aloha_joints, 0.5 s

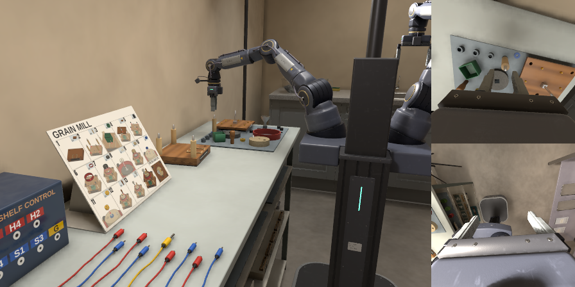R joints -7 9 16 84 -21 95 23, 403 -189 399, 0 0 -100, 0 -100 0, 110. L joints 41 46 -57 52 35 77 16, 279 735 154, 0 0 -100, 99 16 0, 39. Torso joints 590. Base. Camera -1473 77 474, 90 33 -27, 35 -94 0
[0.718, 0.796, -0.998, 0.915, 0.605, 1.341, 0.277, 0.35, -0.128, 0.162, 0.271, 1.467, -0.365, 1.655, 0.394, 1.00, 0.590, 0.000, 0.000, 0.000]

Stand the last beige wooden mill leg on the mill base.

[0.715, 0.809, -0.990, 0.926, 0.610, 1.319, 0.280, 0.35, -0.128, 0.162, 0.271, 1.467, -0.365, 1.655, 0.394, 1.00, 0.590, 0.000, 0.000, 0.000]
